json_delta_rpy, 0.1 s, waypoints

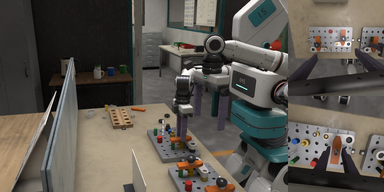R 499 107 936, 0 0 -100, -2 100 0, 38. L 499 360 1126, 0 0 -100, 17 -99 0, 128. Base. Camera 890 1137 1476, -20 -93 -30, -98 21 0

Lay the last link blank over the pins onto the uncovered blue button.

{"right": {"position": {"x": 0.2, "y": -0.1, "z": 65.5}, "rotation": {"roll": -0.1, "pitch": -0.1, "yaw": 0.7}}, "left": {"position": {"x": -1.0, "y": 0.9, "z": 0.1}}}
